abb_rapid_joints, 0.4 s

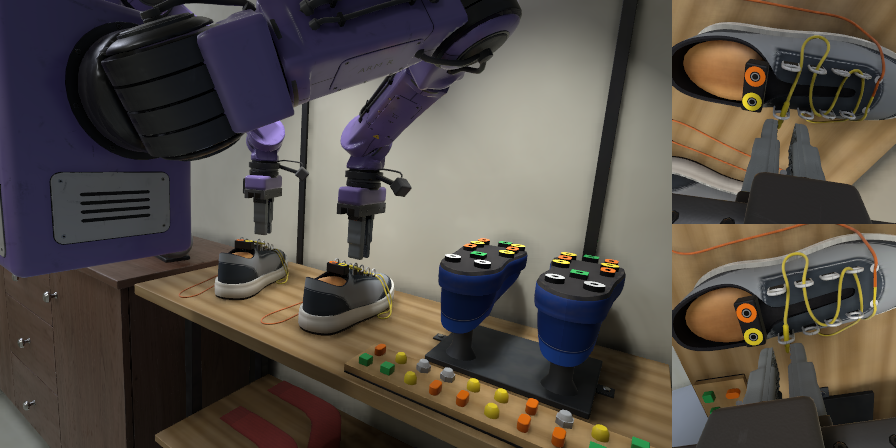R joints 118 33 53 102 -48 -78 -14, 496 -138 939, 0 0 -100, 100 5 0, 13. L joints 143 -5 14 101 6 -48 145, 498 136 940, 0 0 -100, 92 39 0, 13. Torso joints 753. Base. Camera -131 -578 1124, 77 61 -17, 63 -78 5
T_ROB_R: MoveAbsJ [117.9,33.2,53.1,102.1,-47.6,-78.2,-13.9], vmax, fine, tool0;
T_ROB_R: g_MoveTo 12.6;
T_ROB_L: MoveAbsJ [142.7,-5.5,13.9,101.4,6.3,-48.1,144.5], vmax, fine, tool0;
T_ROB_L: g_MoveTo 12.6;
Set_torso [753.5];
Set_base [0.0,0.0,0.0];

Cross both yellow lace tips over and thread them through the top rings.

T_ROB_R: MoveAbsJ [118.5,35.1,52.3,103.4,-48.2,-78.3,-14.5], vmax, fine, tool0;
T_ROB_L: MoveAbsJ [141.7,-6.6,14.6,99.7,6.8,-48.8,145.6], vmax, fine, tool0;
